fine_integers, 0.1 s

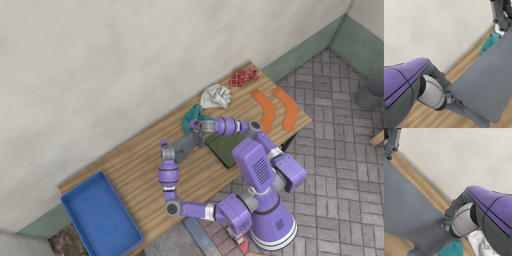R 606 50 297, -1 -1 -100, 97 23 -1, 0, tips 18 45 122, 21 61 126, 3 59 125, -13 54 122. L 601 256 296, -1 0 -100, -97 23 1, 0, tips 19 -43 122, 21 -60 127, 4 -56 125, -12 -51 122. Base. Camera -62 449 1983, 37 -21 -90, -58 -82 -5
60643,4995,29694,19451,24623,-202,13,1804,4466,12185,2063,6075,12581,281,5883,12530,-1291,5390,12234,60112,25644,29610,19487,-24546,-176,28,1870,-4273,12246,2123,-5983,12652,399,-5620,12500,-1229,-5053,12187,0,0,0

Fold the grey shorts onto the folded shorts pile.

60629,4995,29718,19453,24623,-201,0,2030,7550,10373,1963,3515,11458,410,4753,11999,-1281,5326,12208,60096,25651,29633,19488,-24542,-182,0,2040,-7464,10395,1926,-3226,11373,465,-4480,11906,-1230,-5047,12189,13,7,3
